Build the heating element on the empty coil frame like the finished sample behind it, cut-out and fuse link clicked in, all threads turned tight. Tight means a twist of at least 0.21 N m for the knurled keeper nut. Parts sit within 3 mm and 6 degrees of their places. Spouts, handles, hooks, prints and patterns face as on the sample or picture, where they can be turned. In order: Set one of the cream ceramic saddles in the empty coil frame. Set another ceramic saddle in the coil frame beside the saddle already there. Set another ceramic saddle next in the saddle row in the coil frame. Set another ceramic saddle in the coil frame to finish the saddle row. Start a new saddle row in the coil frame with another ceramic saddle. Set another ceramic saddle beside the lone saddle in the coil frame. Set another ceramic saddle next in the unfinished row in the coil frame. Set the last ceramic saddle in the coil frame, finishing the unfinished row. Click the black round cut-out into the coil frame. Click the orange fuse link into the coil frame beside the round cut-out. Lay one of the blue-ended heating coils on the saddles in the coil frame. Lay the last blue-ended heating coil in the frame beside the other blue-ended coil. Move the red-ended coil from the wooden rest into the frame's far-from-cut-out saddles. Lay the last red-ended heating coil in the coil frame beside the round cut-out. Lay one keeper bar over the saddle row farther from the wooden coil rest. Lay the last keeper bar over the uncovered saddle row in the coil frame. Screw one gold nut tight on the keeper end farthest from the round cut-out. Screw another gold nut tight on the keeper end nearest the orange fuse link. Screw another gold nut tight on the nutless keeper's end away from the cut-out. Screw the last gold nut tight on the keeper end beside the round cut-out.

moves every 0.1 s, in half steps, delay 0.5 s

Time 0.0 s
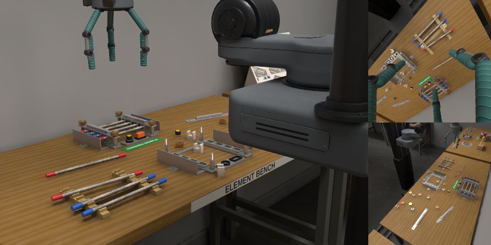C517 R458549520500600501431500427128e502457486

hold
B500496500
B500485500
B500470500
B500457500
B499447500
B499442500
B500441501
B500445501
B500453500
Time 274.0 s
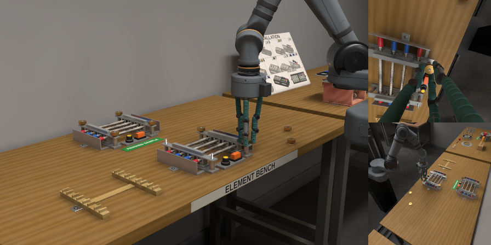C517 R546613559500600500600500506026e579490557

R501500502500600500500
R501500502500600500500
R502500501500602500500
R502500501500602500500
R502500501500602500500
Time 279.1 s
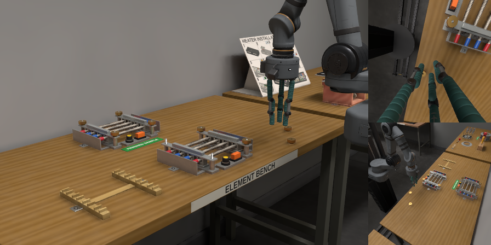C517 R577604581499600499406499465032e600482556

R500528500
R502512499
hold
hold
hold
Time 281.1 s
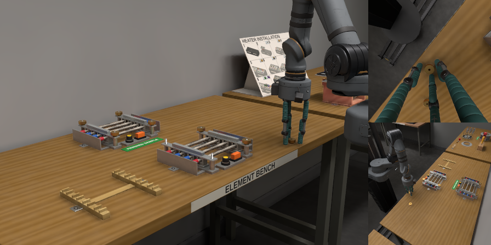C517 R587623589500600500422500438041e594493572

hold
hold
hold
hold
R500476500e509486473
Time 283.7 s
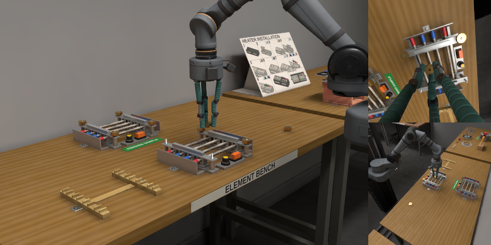C517 R511602569501600501599499488025e559502551

R463522493499470502500
R487524499
R499516502501500502500
R501504502501500502500
hold
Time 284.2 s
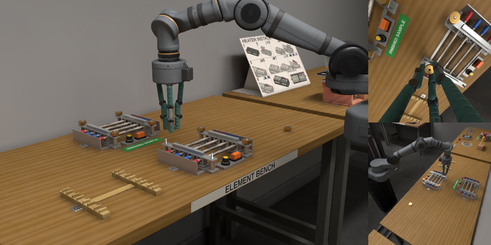C517 R486604563501600501581499558025e544524551

hold
R500500500
hold
hold
R501502502
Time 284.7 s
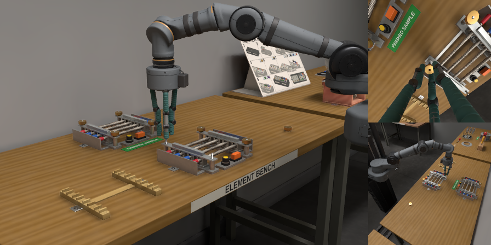C517 R485607562500600500578500562025e543527551

R501506504
R502508506
R499508504
R501508502
R500508500
R500508500
R500508500
R500508500
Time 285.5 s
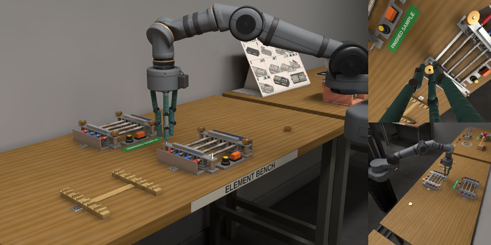C517 R485608563500600500579500562025e543527552

R500508500
R500508500
hold
hold
hold
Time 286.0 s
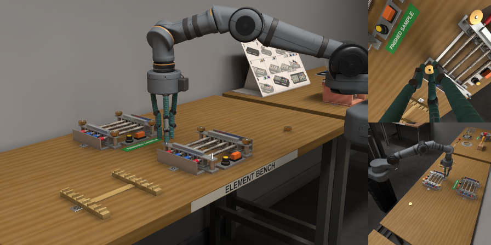C517 R485611563500600500579500562025e542528552

R500502500500524500504
R500502500500550500500
R500502500499578498500
R500502500499598498500
R500502500502608499500
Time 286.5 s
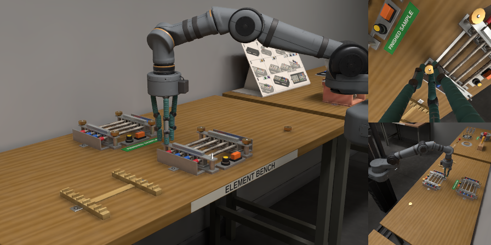C517 R485612563500600500579500562025e542528552

R498502501502610499500e498508484
R498502501500612500500
R498502501502612499500
R498502501500610500500
R498502501500610500500
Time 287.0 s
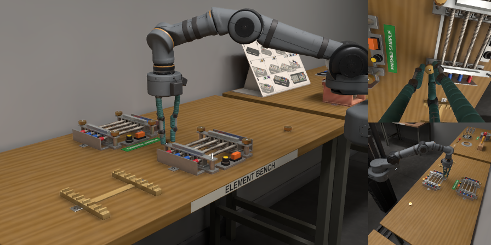C517 R485612563500600500600500491026e542529551

R498502501502610499500e499520488
R498502501502610499500
R498502501500612500500
R498500501500612500500
R498500501502610499500
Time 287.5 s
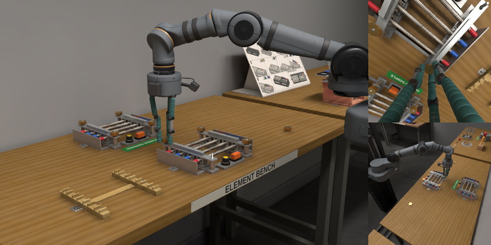C517 R485612563500600500542500409026e542531548

R498500501502610499500e498526492
R498500501500610500500
R498500501501610502500
R498500501502610499500
R498500501502612499500e499528496
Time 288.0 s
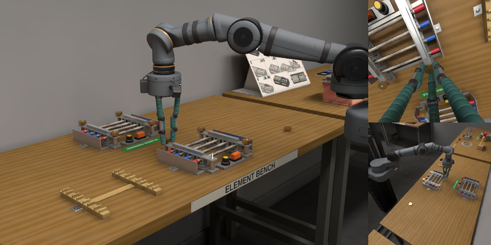C517 R485612563500600500443500418026e541535546

R499500502500612500500
R498500501501610502500e499514498
R498500501502610499500
R498500501502610499500e501498498
R498500501502610499500
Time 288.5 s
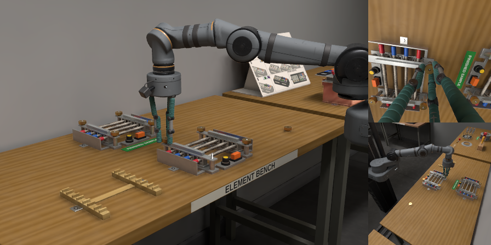C517 R485612563500600500400500509026e541542545

R500500500502610499500e501494498
R500500500502606499500
R500500500502596499500e499500498
R500500500500558500500
R500500500500520500500
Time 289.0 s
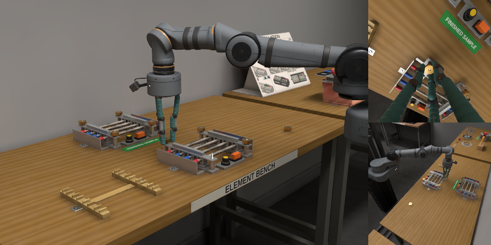C517 R485612563500600500457500590026e541544545

hold
hold
R500500500500470500510
R500500500500436500505
R500500500500414500500
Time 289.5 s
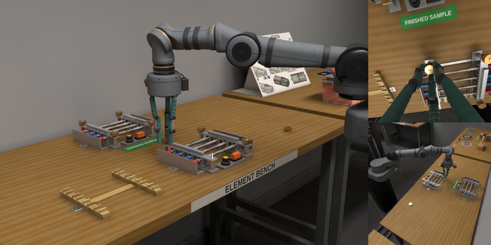C517 R485612563500600500522500598026e541544545

R499500498500402500500
R500500500500398500500
R498500501500396500500
R500500500498396501500
R500498500498396501500
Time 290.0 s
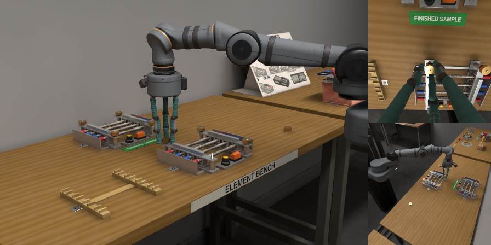C517 R485612563500600501482499598031e541541545

R500498500500396500500
R498500501500396500500
R500500500498396501500
R501500502498396501500
R500500500498396501500e502492508
